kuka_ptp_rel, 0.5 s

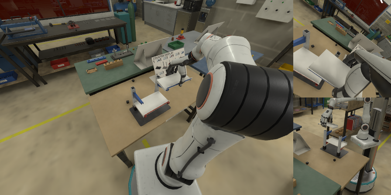R joints 31 -1 107 13 68 -84, 531 -164 291, -8 -1 -100, 93 37 -8, 88, tips 21 10 177, 30 121 178, 6 118 178, -18 122 173, -40 124 155. Torso joints 493. Base. Head -11 49. Camera 17 140 756, 64 -13 -76, -20 -98 0

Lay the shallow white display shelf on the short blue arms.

PTP_REL {A1 -14.55, A2 -10.88, A3 10.56, A4 -5.20, A5 -6.21, A6 17.08}
GRIP(72.8)
SET_thumb({thumb_x 0.4, thumb_y -1.0, thumb_z 0.0})
